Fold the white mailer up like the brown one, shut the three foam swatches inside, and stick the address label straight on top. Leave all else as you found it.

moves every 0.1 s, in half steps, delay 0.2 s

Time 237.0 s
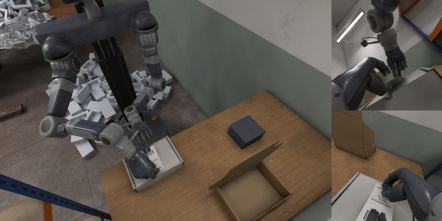C553 R475683311536593513546495411004t515537625i524556625m506554624r490540566l479539559e370652348 L466678330543540419481591536026t515474624i524433626m507433625r490460566l478461559e472696451

Rm501519508
Rm501520508
L500500503
Rm501520508 L497500508
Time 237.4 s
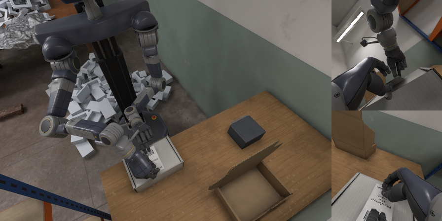C553 R475682311536593513546495411004t515537625i524556625m506554624r490540566l479539559e370652348 L466678330543540419481591536027t515475624i524433626m507433625r490460566l478461559e472696451

Rm501521508 L494500514t501499500
L494500514t500499500
L495496513
Rm501521508 L495492513
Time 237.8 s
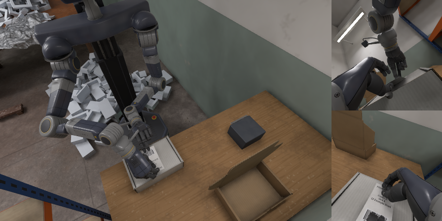C553 R475682311536593513546495411004t515537625i524556625m506555624r490540566l479539559e370652348 L465678332543540419481591536027t515475624i524433626m507433625r490460566l478461559e472696452

L494482517
L492470521
L501464528
Rm501521508 L515466535
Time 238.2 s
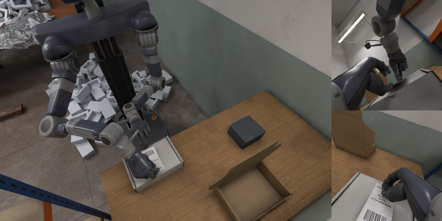C553 R475682311536593513546495411004t515537625i524556625m506556624r490540566l479539559e370652348 L463676335543541419481591536026t515474624i524433626m507433625r490460566l478461559e472696455

L536468548
L555468561
Rm501522508 L567470568
L569470570
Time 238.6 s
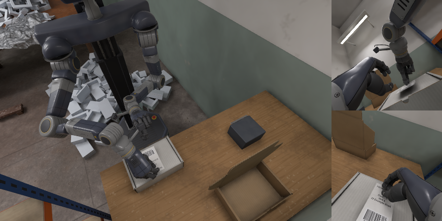C553 R475682311536593513546495411004t515537625i524556625m506556624r490540566l479539559e370652348 L466668343543541419481591536026t515474624i524433626m507433625r490460566l478461559e470697462

L558474558
L542482540
L524490521
L511498506
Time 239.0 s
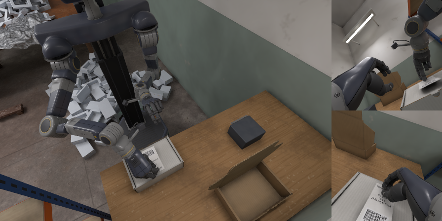C553 R475682311536593513546495411005t515537625i524556625m506556625r490540566l479539559e370652348 L480661359543541419481591536026t515474624i524433626m507433625r490460566l478461559e464694482

hold
hold
hold
hold
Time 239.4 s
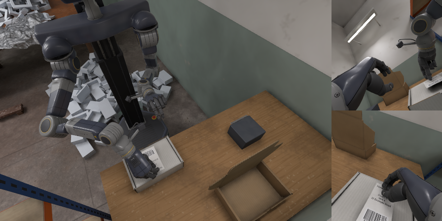C553 R475682311536593513546495411005t515537625i524556625m506556625r490540566l479539559e370652348 L482660361543540419481591536026t515474624i524433626m507433625r490460566l478461559e463694483

L503504497
L504504496
hold
L503502497
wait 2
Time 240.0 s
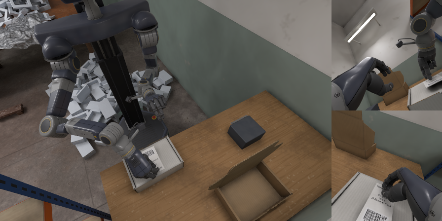C553 R475682311536593513546495411005t515537625i524556625m506556625r490540566l479539559e370652348 L482661360543540419481591536026t515474624i524433626m507433625r490460566l478461559e463694483

R501528504497502506500
R504530507485504511500
R504530507478504514500
R504532507478504514500
R503530503485504511500
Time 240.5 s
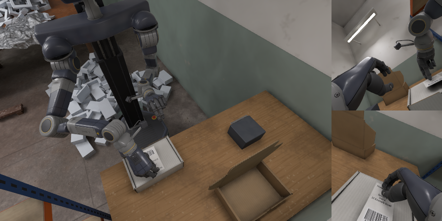C553 R475683312532595504544489411005t515537625i524556625m506557625r490540566l479539559e370652347 L482661360543540419481591536026t515474624i524433626m507433625r490460566l478461559e463694483

hold
R500518497505500506500t500498500e504492496
R500498500512498508500t500497500m501518506e508478490
R491488517511498506500
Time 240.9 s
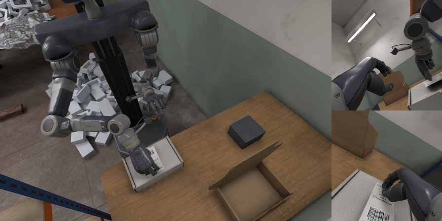C553 R475683313527596494543482412004t515539624i524556625m506559626r490540566l479539559e372652347 L482661361543540419481592536026t515474624i524433626m507433625r490460566l478461559e463694483

R478488541t500499500m501509503
R474496548503500500500m500497500
R480510534t500501500m499485495
R491524519m499483493e491510505
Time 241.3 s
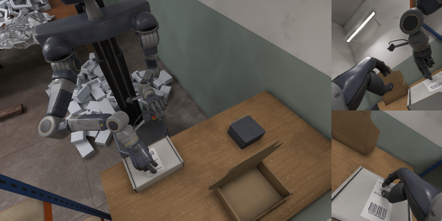C553 R473681318524597499545489411015t515536624i524556625m507575632r490540566l479539559e371649346 L483661359543541419481591536026t515474624i524433626m507433625r490460566l478461559e463694483

R497532508m499488496
R498532504m499489496
Rm499489497
R492514512m499489497
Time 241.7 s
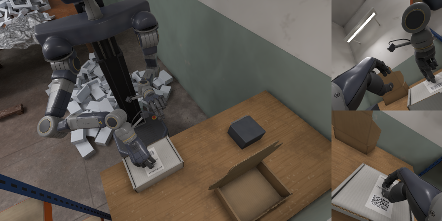C553 R471683320525597498545487411008t515537624i524556625m507563626r490540566l479539559e368652347 L483661360543541419481591536026t515474624i524433626m507433625r490460566l478461559e463694483

R489492521m499491498
R486486529t499497501
R481492536m500501501
R483512532m500504502e487508506
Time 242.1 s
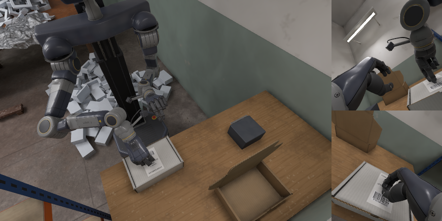C553 R469682323524597500545489411001t515538624i524556625m506552623r490540566l479539559e368652348 L483661359543541419481591536026t515474624i524433626m507433625r490460566l478461559e463694483

R492528518m500505502e490510507
R498526507
R500524503
R500510500m501502501
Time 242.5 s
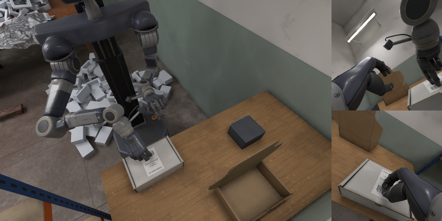C553 R467683328525597499545488411002t515538624i524556625m506555624r490540566l479539559e365653349 L482661360543540419481591536026t515474624i524433626m507433625r490460566l478461559e463694483

R500488500t500497501m501502502
R494460500t500496501
R485432498t500498501m500501501
R459428497t501500500e472464490
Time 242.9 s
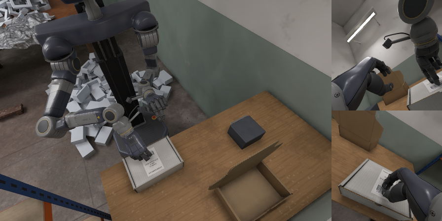C553 R467682328523597500545489411005t515537624i524556625m507557625r490540566l479539559e365653348 L483661359543541419481591536026t515474624i524433626m507433625r490460566l478461559e463694483

R431436490t500501500m500499499e442470499
R416444485e427480509
R414450483e430486515
R428458487e441488516
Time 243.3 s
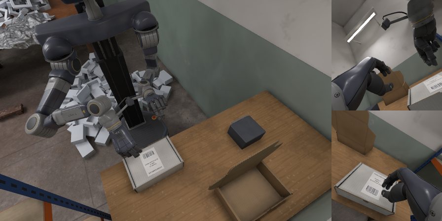C553 R456668326524597500545489411006t515536624i524556625m507557625r490540566l479539559e359647347 L483661360543541419481591536026t515474624i524433626m507433625r490460566l478461559e463694483

R448468493
R470482497
R489492499
hold
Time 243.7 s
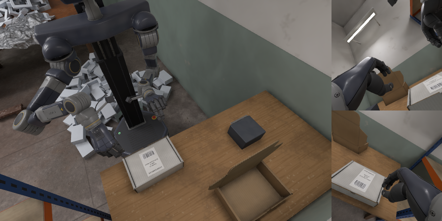C553 R442659323524597500545489411005t515537624i524556625m507557625r490540566l479539559e346644350 L482661360543541419481591536026t515474624i524433626m507433625r490460566l478461559e463694483

hold
R500500503t500499500i500501500m500501500 L501498504t500501500i500499500m500499500
R488494508t500491500i500510500m500509500 L509494513t500509500i500491500m500491500
R475488514t500482500i500518500m500518500 L517492525t500517500i500482500m500482500
R467486517t500476500i500524500m499522500 L521492529t500524500i500476500m500476500
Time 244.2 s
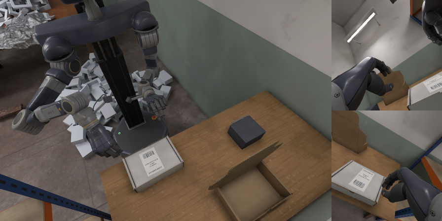C553 R441659323524597500545489411005t515537625i524557625m507557625r490540566l479539559e344644351 L483661360543541419481591536026t515474624i524433626m507433625r490460566l478461559e463694483

R464484517t500473499i500526500m499526500 L523490531t500526500i500474500m500474500
R465484515t500473500i500527500m500527500 L524488532t500522499i499481499m500478500
R467484517t501477499i500521500m500526500 L524490532t500514498
R464484517t500484498e469496517 L523490531i500495498
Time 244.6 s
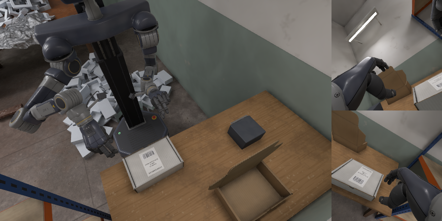C553 R434656326524597500544489411053t515513625i524582625m506581625r490540566l479539559e339644353 L487659365543541419481591536076t515498625i524407626m507408626r490460566l478461559e460692489

R464484517i500507499e469492517 L524490530
R468486515 L523490528
R474488513 L517492525
R485494508 L511494515
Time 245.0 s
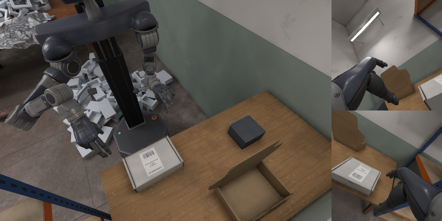C553 R427653329524597500545489411096t515489623i524603625m506606625r490540566l479539559e333644357 L492657372543541419481591536096t515512623i523399626m507394626r490460566l478461559e457689495

R496498504
L501500501
L500500503
hold
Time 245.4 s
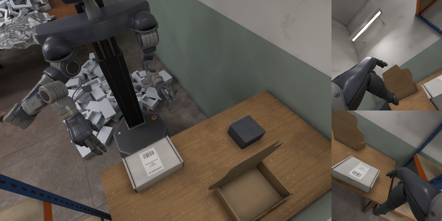C553 R423652330524597500545489411096t515488623i524604625m506606625r490540566l479539559e330644359 L494656375543541419481591536096t515512623i524398626m507394626r490460566l478461559e455688497

hold
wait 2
L498498507
hold
hold
